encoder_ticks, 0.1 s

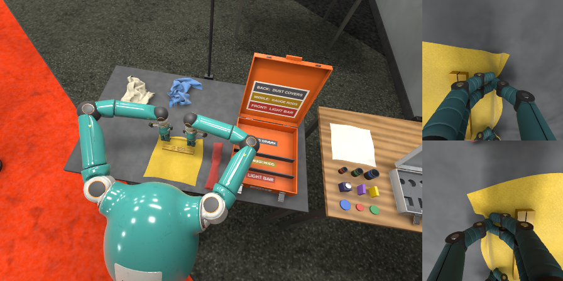R joints 117 52 -72 107 94 -92 -98, 478 -63 18, 0 -1 -100, -100 2 0, 0, tips 0 -8 144, 12 3 146, -12 -1 144. L joints 138 57 -102 108 -73 71 73, 484 84 18, 0 -1 -100, 100 -1 0, 0, tips 0 4 146, 12 -4 146, -12 -5 147. Torso joints 322. Base. Camera -67 -209 1124, 46 3 -89, 16 -99 5
3377,2643,1225,3264,3119,1005,931,0,0,-8,144,12,3,146,-12,-1,144,3624,2700,885,3278,1220,2852,2884,0,0,4,146,12,-4,146,-12,-5,147,322,0,0,2048

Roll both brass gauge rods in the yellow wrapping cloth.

3383,2641,1230,3257,3132,995,929,0,0,15,130,12,-16,136,-12,-16,135,3628,2702,888,3277,1226,2859,2882,0,0,-23,128,12,16,136,-12,17,135,322,0,0,2048
